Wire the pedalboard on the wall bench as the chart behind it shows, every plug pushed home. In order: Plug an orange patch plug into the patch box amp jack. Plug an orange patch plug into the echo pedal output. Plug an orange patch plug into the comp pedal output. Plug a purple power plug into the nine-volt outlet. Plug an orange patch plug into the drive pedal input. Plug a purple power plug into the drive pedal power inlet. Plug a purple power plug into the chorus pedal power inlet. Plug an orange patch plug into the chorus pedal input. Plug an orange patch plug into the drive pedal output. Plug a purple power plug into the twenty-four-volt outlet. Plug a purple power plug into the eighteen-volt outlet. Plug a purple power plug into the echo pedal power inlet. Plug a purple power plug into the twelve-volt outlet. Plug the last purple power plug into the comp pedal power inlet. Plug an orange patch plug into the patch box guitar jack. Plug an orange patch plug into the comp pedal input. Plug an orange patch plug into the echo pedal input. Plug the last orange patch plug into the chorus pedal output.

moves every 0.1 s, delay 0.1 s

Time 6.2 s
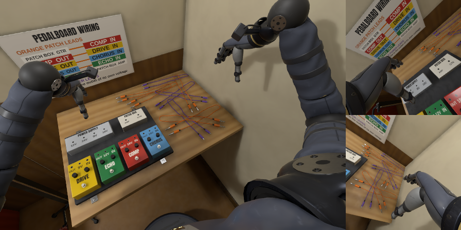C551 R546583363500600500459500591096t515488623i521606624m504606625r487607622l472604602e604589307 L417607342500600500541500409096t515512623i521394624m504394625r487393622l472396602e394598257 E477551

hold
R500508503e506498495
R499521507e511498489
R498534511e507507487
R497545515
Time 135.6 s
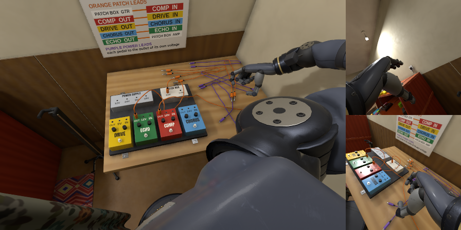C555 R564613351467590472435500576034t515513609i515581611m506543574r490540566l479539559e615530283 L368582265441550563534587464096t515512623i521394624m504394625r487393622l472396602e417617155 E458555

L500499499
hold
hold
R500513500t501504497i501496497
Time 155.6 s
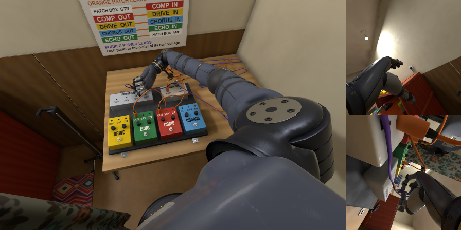C555 R452631370407535487513498401000t517537607i523555609m507545563r490543556l478542550e540594343 L368581265441550563534587464096t515512623i521394624m504394625r487393622l472396602e416617155 E458555

hold
hold
hold
R499500499499503497500
R498500499499507494500
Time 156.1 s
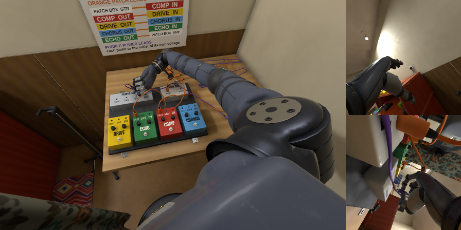C555 R452631370407535488513498401000t517537607i523555609m507545563r490543556l478542550e540594342 L368581265441550563534587464096t515512623i521394624m504394625r487393622l472396602e416617155 E458555

R499499499499511491500
R499499498499513489500t504511494i498488493
R498499498498514488500
R497500498498514488500
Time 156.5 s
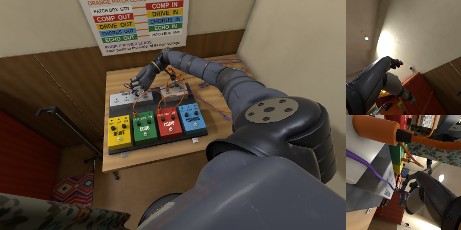C555 R451631370414551505492496400000t518536607i522555609m507545563r490543556l478542550e550593342 L368581265441550563534587464096t515512623i521394624m504394625r487393622l472396602e416617155 E458555

R497500499498513488500i499489493
R497500499498513488500
R497499499498514489500
R497499498497514489500t504511494
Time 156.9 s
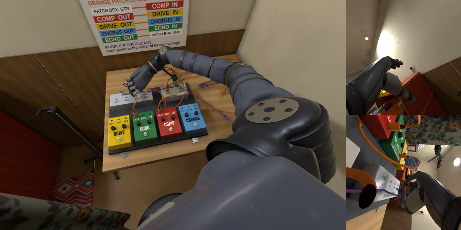C555 R450632370427566520471496404000t518536607i522555609m507545563r490543556l478542550e555589343 L368581265441550563534587464096t515512623i521394624m504394625r487393622l472396602e416617155 E458555

R497500499496514489500
R496500499495514489500
R497500499494513490500
R497500499493513490500
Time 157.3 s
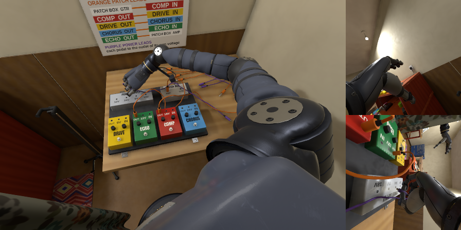C555 R449633370442577528453497412000t519536607i522555609m507545563r490543556l478542550e555586345 L368581265441550563534587464096t515512623i521394624m504394625r487393622l472396602e416617155 E458555

R497500499493514490500
R497499499493514490500
R497499499492514490500
R497500499492514491500
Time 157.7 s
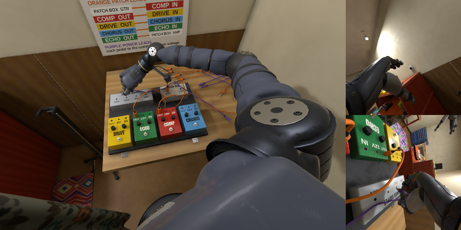C555 R449633369463588529433497426000t519536607i522555609m507545563r490543556l478542550e552581347 L368581265441550563534587464096t515512623i521394624m504394625r487393622l472396602e416617155 E458555

R497501500491514491500
R497500500491513492500
R497500499491513493500
R497500499490514494500
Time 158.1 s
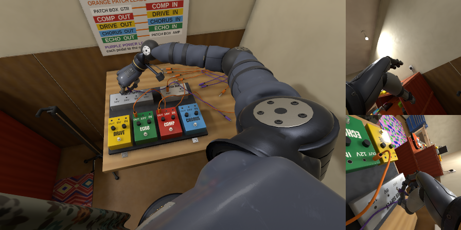C555 R448633369478595524421497439000t519536607i522555609m507545563r490543556l478542550e549579348 L368581265441550563534587464096t515512623i521394624m504394625r487393622l472396602e416617155 E458555

R497500500489514494500
R498500500489514494500
R498500499489513495500
R497500500489513495500
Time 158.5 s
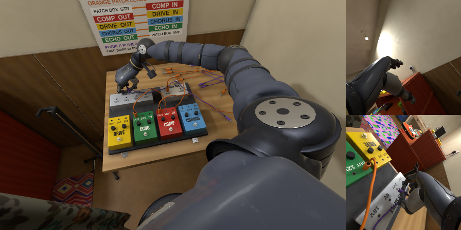C555 R448634368491599511409497458000t519536607i522555609m507545563r490543556l478542550e546578349 L368581265441550563534587464096t515512623i521394624m504394625r487393622l472396602e416617155 E458555

R497501500489514495500
R498501500489514496500
R498500500488514497500
R498500500488513498500
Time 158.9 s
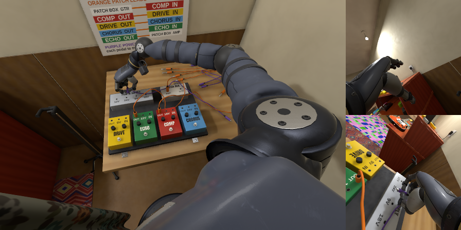C555 R447634368499600492402498481000t519536607i522555609m507545563r490543556l478542550e543578349 L368581265441550563534587464096t515512623i521394624m504394625r487393622l472396602e416617155 E458555

R498500500488513499500
R498501500488514500500
R498501500488514500500
R499501499488514500500
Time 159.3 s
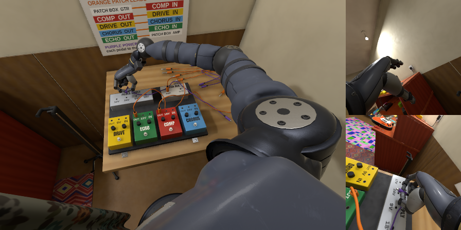C555 R446634367497597475400497502000t519536607i522555609m507545563r490543556l478542550e542579349 L368581265441550563534587464096t515512623i521394624m504394625r487393622l472396602e416617155 E458555

R499500499488514501500
R499500500489513501500
R499501500490510500500
R499502500493507500500
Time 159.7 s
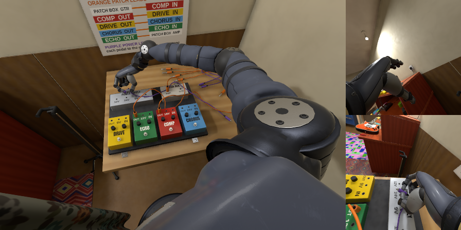C555 R445634366491592461402499520000t519536607i522555609m507545563r490543556l478542550e544580348 L368581265441550563534587464096t515512623i521394624m504394625r487393622l472396602e416617155 E458555

R499507500497504500500
R500513500499502500500
R500515499
R500513500
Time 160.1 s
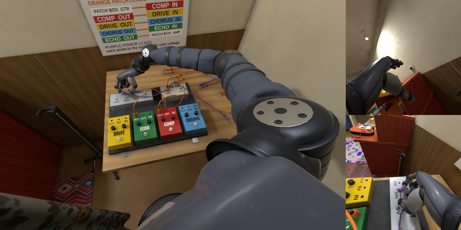C555 R445639366489590457403500526000t519536607i522555609m507545563r490543556l478542550e543582348 L368581265441550563534587464096t515512623i521394624m504394625r487393622l472396602e416617156 E458555

R500510500
R500507500
R500505500
R501504500
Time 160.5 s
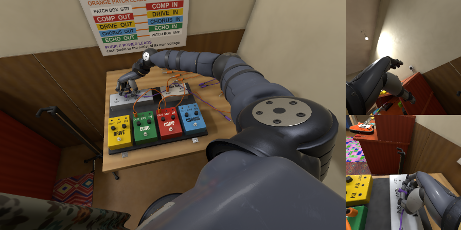C555 R444642366489590458403500525000t520536607i522555609m507545563r490543556l478542550e543584347 L368581265441550563534587464096t515512623i521394624m504394625r487393622l472396602e416617156 E458555

hold
Rt503513493i500486491
Rt503516490i500485490
Rt499512494i500489493
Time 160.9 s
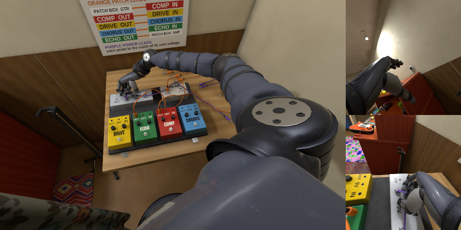C555 R445642366489590457403500525000t521535607i519555609m507545563r490543556l478542550e543584347 L368581265441550563534587464096t515512623i521394624m504394625r487393622l472396602e416617155 E458555

Rt499514492i503487492
Rt498512493i502488493m500500499
Rt499513493 L500500500
Rt499512493i502489493m500499500l500500501
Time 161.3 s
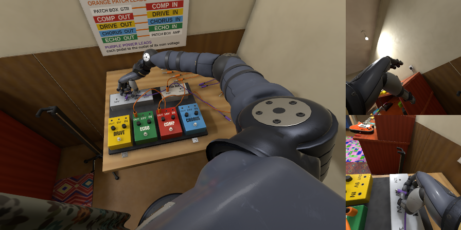C555 R445642366489590457403500526000t519535607i521555609m507545562r490544556l478542550e543584347 L368581265441550563534587464096t515512623i521394624m504394625r487393622l472396602e416617156 E458555

R499501500t499505497i498495495m500499504r500498503l500500502
Rt499494499i497507498m500499508r500496505l501497505
Rt499489499i498514498m500501508r500497508l501497507
R500501500t499489500i498516499m500500506r500499508l501498504
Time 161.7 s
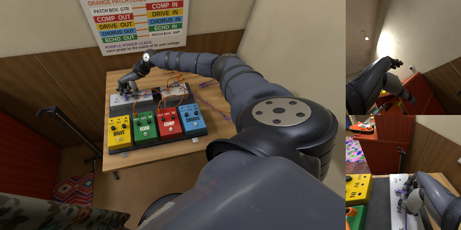C555 R444643366489590457403500526003t518534606i519558607m507544568r490541560l478541554e542584347 L368581265441550563534587464096t515512623i521394624m504394625r487393622l472396602e416617156 E458555

Rt499491502i498510501m500499505r500500505
R500498500t500497500i499503500l500500502
R500494500t500499500
R501490502i500499500
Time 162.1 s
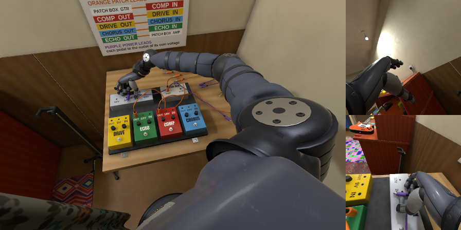C555 R444642366489590457403500526019t517524607i517571607m507543574r490540566l478539558e543584347 L368581265441550563534587464096t515512623i521394624m504394625r487393622l472396602e416617155 E458555

R502485506
R503479511l501500501
R505473518
R505475518
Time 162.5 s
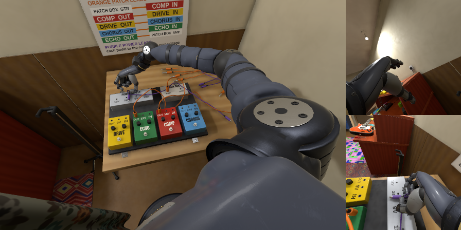C555 R446633371489590457403500526018t517524606i517570608m507543574r490540566l479539559e543580348 L368581265441550563534587464096t515512623i521394624m504394625r487393622l472396602e416617155 E458555

R503486511
hold
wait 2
Rt500505500i500495500
hold
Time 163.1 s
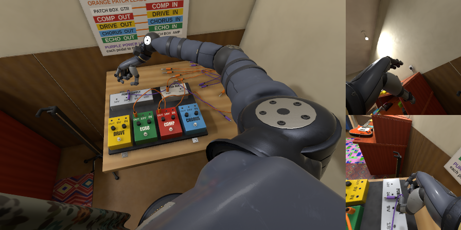C555 R447630374489590457403500526018t517524606i517570608m507543574r490540566l479539560e543578349 L368581265441550563534587464096t515512623i521394624m504394625r487393622l472396602e416617155 E458555

hold
Rt500501499i500498499
Rt500498500i500499500
R500499500t500499499i500497499
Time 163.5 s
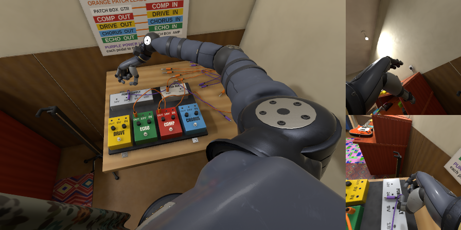C555 R447630374489590457403500526011t517528606i518565607m507543574r490540566l479539560e543578349 L368581265441550563534587464096t515512623i521394624m504394625r487393622l472396602e416617155 E458555

Rt500505498i501493498m500500498r500501498l500500498
Rt500501500i500499500m499500500r500501500l500499500
Rt500501501i499502501m500500501r500500501
Rr500500501l500500501
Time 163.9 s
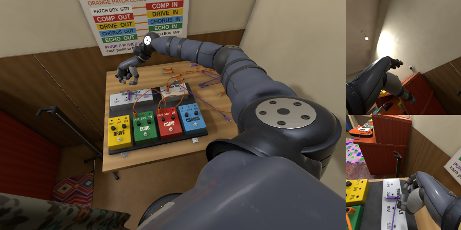C555 R447629374489590457403500526008t517530605i518562607m506543573r490541565l479539559e543578349 L368581265441550563534587464096t515512623i521394624m504394625r487393622l472396602e416617155 E458555

hold
Ri500501500
hold
R500500499
R497499497501499502500
R491498493501498507500
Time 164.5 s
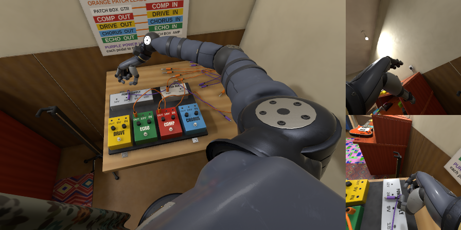C555 R446629373488590458403499525010t517529606i518565608m507543574r490540566l479539559e543579349 L368581265441550563534587464096t515512623i521394624m504394625r487393622l472396602e416617155 E458555

R484495488502497512500
R479492483503496517500
R475487480505496522500e506515494
R474483479506498525500e508517492
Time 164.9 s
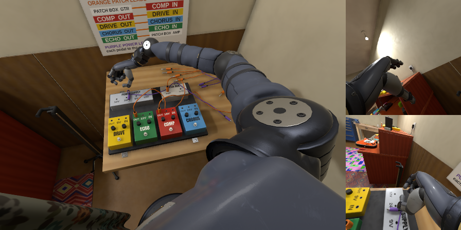C555 R438627368472587460404478520010t517529606i518565608m507543574r490541566l479539559e544582348 L368581265441550563534587464096t515512623i521394624m504394625r487393622l472396602e416617155 E458555

R475477481507502528500e510521490
R479473485508507529500e513525487
R486470491508511528500e515527484
R495470498508516526500e517527482
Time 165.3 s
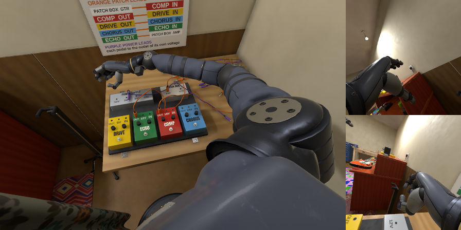C555 R426613360433569474426436520010t517529606i518565608m507543574r490541566l479539559e550593342 L368581265441550563534587464096t515512623i521394624m504394625r487393622l472396602e416617155 E458555

R504473506508521521500e519527479
R514479512507525515500e520526477
R524486516506527509500e521524476
R532496518504528502500e522522475
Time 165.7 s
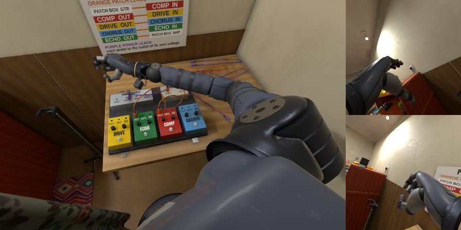C555 R429604365415553504451419531010t517529606i518565608m507543574r490541566l479539559e556601336 L368581265441550563534587464096t515512623i521394624m504394625r487393622l472396602e416617155 E458555

R537505516502527496500e522520475
R541512512500524491500e521516475
R542517507498520487500e521513476
R541520501498516484500e519509478
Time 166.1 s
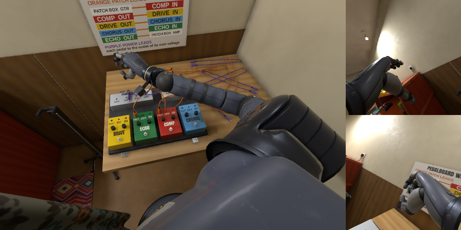C555 R446606373427559536459421546010t517529606i518565608m507543574r490541566l479539559e566609325 L368581265441550563534587464096t515512623i521394624m504394625r487393622l472396602e416617155 E458555

R538521497497512483500e518507480
R534518494497509483500e515505483
R529516492497506485500e513503486
R523513492497504488500e510501490
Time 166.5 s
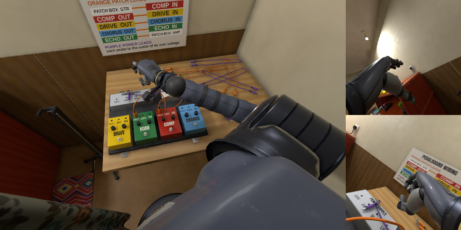C555 R463615371450575544450434556010t517529606i518565608m507543574r490541566l479539559e574612317 L368581265441550563534587464096t515512623i521394624m504394625r487393622l472396602e416617155 E458555

R515509494498502492500e507501494
R508504497499501496500e503500497
Re501500499
R500500500500500499500
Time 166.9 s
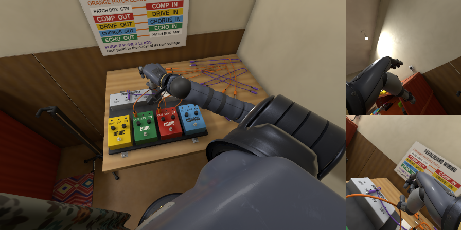C555 R469619369459581543445441559010t517529606i518565608m507543574r490541566l479539559e578613313 L368581265441550563534587464096t515512623i521394624m504394625r487393622l472396602e416617155 E458555

hold
hold
R501489498502500503500
R503478495505500505500
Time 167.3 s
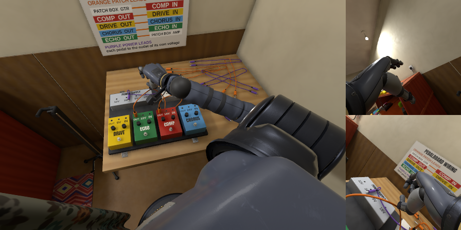C555 R469617369459580544446440558010t517529606i518565608m507543574r490541566l479539559e578612313 L368581265441550563534587464096t515512623i521394624m504394625r487393622l472396602e416617155 E458555

R504469493508500507500
R504463491510500508500
R504460491510500509500
R504460492510500509500
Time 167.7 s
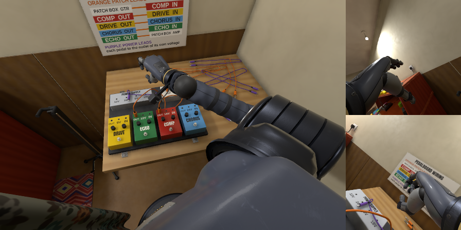C555 R470603366451570553452428551010t517529606i518565608m507543574r490541566l479539559e579614311 L368581265441550563534587464096t515512623i521394624m504394625r487393622l472396602e416617155 E458555

R504460492510500509500
R503462492510500509500
R503469493508500508500
R502477495506500505500e498501499
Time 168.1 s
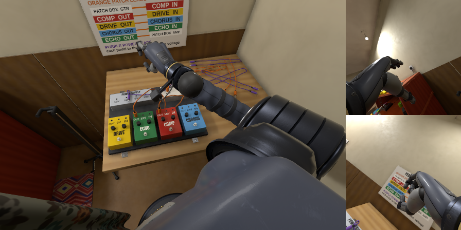C555 R471586363443554561463416539010t517529606i518565608m507543574r490541566l479539559e578616307 L368581265441550563534587464096t515512623i521394624m504394625r487393622l472396602e416617155 E458555

R501489498503500503500
R500497500
hold
hold
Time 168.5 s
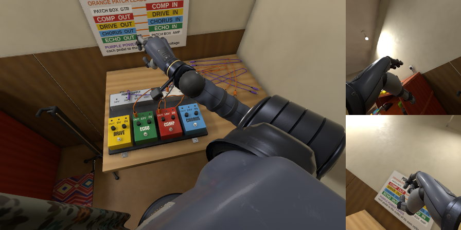C555 R472581362441550563466413536010t517529606i518565608m507543574r490541566l479539559e578617307 L368581265441550563534587464096t515512623i521394624m504394625r487393622l472396602e416617155 E458555

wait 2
B500500498
B502500491
B504500481
B505500471
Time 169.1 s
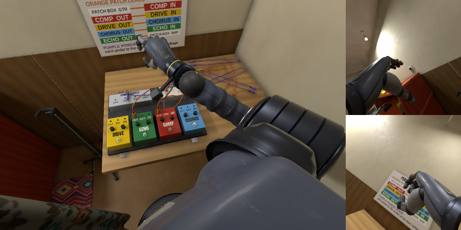C555 R472581363441550563466413536010t517529606i518565608m507543574r490541566l479539559e577617307 L368581265441550563534587464096t515512623i521394624m504394625r487393622l472396602e417617155 E458555

R501500501 L500500502 B507500461
B509500452
L501500501 B510499445
R501501501 B511499438
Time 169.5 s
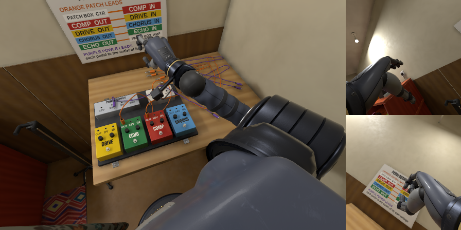C555 R472581362441550563466413536010t517529606i518565608m507543574r490541566l479539559e578617307 L368581265441550563534587464096t515512623i521394624m504394625r487393622l472396602e416617156 E458555

L500500501 B512499433
B513499428
B514499424
B515499421
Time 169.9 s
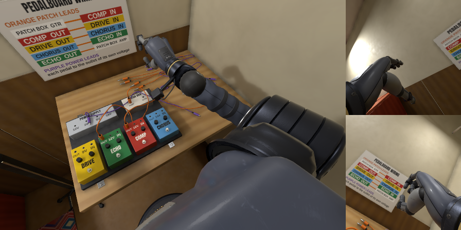C555 R472581362441550563466413536010t517529606i518565608m507543574r490541566l479539559e579617306 L368581266441550563534587464096t515512623i521394624m504394625r487393622l472396602e416617156 E458555

B515499421
B515499421
R501499500 L501499500 B514499422
B514499425
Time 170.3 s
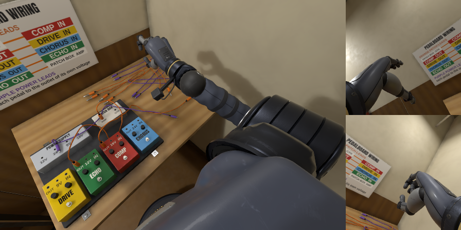C555 R472581362440550563466413536010t517529606i518565608m507543574r490541566l479539559e577617308 L368581266441550563534587464096t515512623i521394624m504394625r487393622l472396602e419617153 E458555

B513499429
B512499434
B511499440
R500500499 B510499448
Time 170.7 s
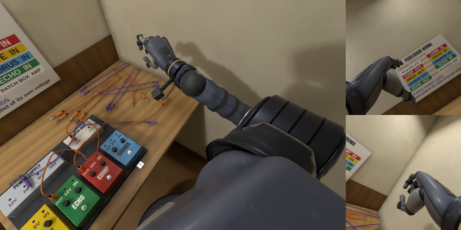C555 R472581362440550563466413536010t517529606i518565608m507543574r490541566l479539559e579616306 L368581266441550563534587464096t515512623i521394624m504394625r487393622l472396602e416617156 E458555

L500500499 B508499456
R499500499 B506499465
R499499499 L500500498 B505500474
B503500484
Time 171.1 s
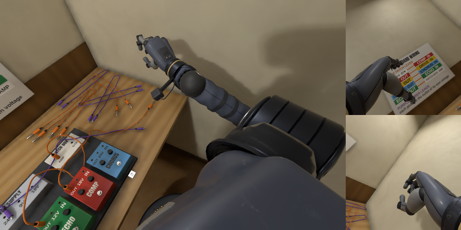C555 R472581362440550563466413536010t517529606i518565608m507543574r490541566l479539559e578617306 L368581265441550563534587464096t515512623i521394624m504394625r487393622l472396602e416617156 E458555

R499500499 L500500498 B501500495
R499500499 B500500509
B500500527
L499500499 B500500545
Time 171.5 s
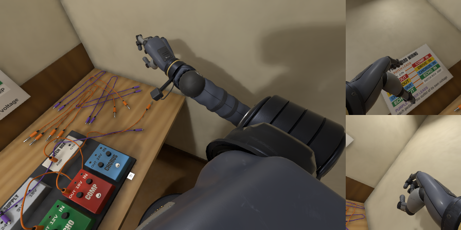C555 R472581362440550563466413536010t517529606i518565608m507543574r490541566l479539559e579617306 L368581265441550563534587464096t515512623i521394624m504394625r487393622l472396602e416617156 E458555

R498500500 B500500556
R498500499 B500500561
R499500499 L500500499 B500500558
B500500549
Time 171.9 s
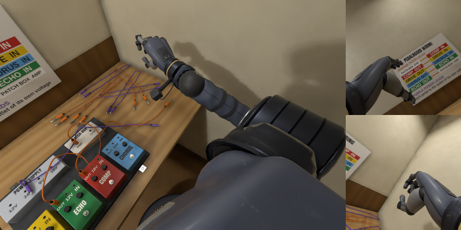C555 R471581362440550563466413536010t517529606i518565608m507543574r490541566l479539559e578617307 L368581265441550563534587464096t515512623i521394624m504394625r487393622l472396602e417617155 E458555

B500500533
R502500501 B500500515
L501499502
R502500501
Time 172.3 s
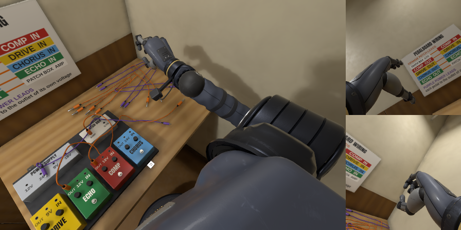C555 R472581362441550563466413536010t517529606i518565608m507543574r490541566l479539559e578617307 L368581265441550563534587464096t515512623i521394624m504394625r487393622l472396602e417617155 E458555

hold
hold
hold
E507500
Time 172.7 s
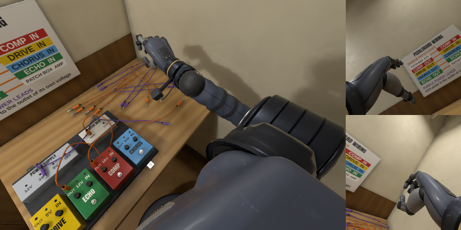C555 R472581362441550563466413536010t517529606i518565608m507543574r490541566l479539559e578617307 L368581265441550563534587464096t515512623i521394624m504394625r487393622l472396602e416617155 E458555

E530500
E562500
E592500
E609500
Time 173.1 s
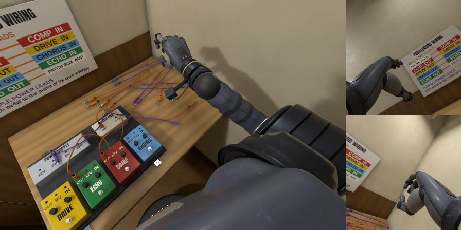C555 R501581365455550574474413543010t517529606i518565608m507543574r490541566l479539559e593617288 L378581292456550574526587457096t515512623i521394624m504394625r487393622l472396602e403617175 E470555

E607500
E584500
E550500
hold
